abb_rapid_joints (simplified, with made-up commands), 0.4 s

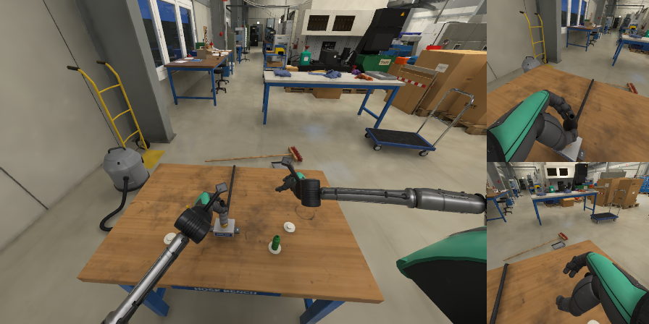R joints 57 74 -86 117 11 -61 148, 500 -324 933, 54 29 -79, 47 -88 0, 45, tips 15 17 124, 24 77 126, 6 77 125, -10 40 66, -22 39 60. L joints 20 13 -48 105 -6 -64 91, 480 -72 924, 23 -59 -78, -93 -38 1, 23, tips 15 -26 124, 24 -63 125, 6 -67 125, -11 -43 56, -22 -42 51. Torso joints 345. Camera 100 -27 1415, 75 -25 -61, -30 -95 1
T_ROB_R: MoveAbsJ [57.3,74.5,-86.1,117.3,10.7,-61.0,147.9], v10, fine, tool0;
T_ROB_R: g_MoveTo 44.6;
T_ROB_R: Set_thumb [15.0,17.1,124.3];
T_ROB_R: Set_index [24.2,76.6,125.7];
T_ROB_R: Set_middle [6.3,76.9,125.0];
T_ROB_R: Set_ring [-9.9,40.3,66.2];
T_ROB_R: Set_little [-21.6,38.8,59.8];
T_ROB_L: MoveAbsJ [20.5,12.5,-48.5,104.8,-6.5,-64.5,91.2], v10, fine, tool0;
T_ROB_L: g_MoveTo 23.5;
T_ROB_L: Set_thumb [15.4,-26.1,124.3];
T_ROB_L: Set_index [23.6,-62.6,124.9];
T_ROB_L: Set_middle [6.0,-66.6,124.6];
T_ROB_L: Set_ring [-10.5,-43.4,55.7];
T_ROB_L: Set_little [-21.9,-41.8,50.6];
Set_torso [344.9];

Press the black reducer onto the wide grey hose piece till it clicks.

T_ROB_R: MoveAbsJ [57.3,74.2,-86.0,116.7,11.0,-60.7,147.6], v10, fine, tool0;
T_ROB_R: Set_thumb [14.9,16.6,124.3];
T_ROB_R: Set_middle [6.3,77.6,125.0];
T_ROB_R: Set_ring [-9.9,40.4,65.9];
T_ROB_R: Set_little [-20.6,39.0,59.8];
T_ROB_L: MoveAbsJ [19.7,12.2,-48.8,102.0,-7.6,-61.8,91.9], v40, fine, tool0;
T_ROB_L: g_MoveTo 8.5;
T_ROB_L: Set_thumb [17.2,-50.1,116.3];
T_ROB_L: Set_index [21.7,-50.8,120.9];
T_ROB_L: Set_middle [5.9,-54.9,120.4];
T_ROB_L: Set_ring [-10.2,-42.9,55.8];
T_ROB_L: Set_little [-21.3,-41.2,51.2];
